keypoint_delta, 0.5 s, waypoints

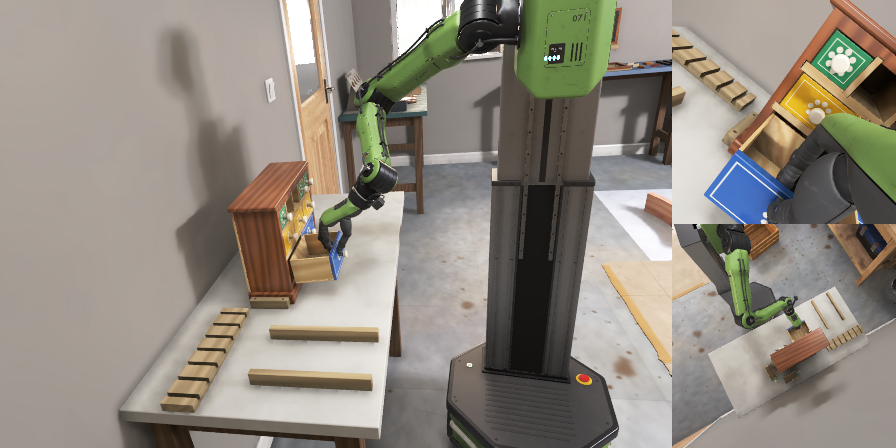R -63 547 1022, -12 99 1, -99 -12 6, 2, tips 16 38 124, 21 55 126, 5 54 125, -12 54 121. Base. Camera 663, -5 42 91, 99 11 0

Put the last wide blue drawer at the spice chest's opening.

R495498501492499500501500499t503533483i499477490m500491495r500498499 B500500500
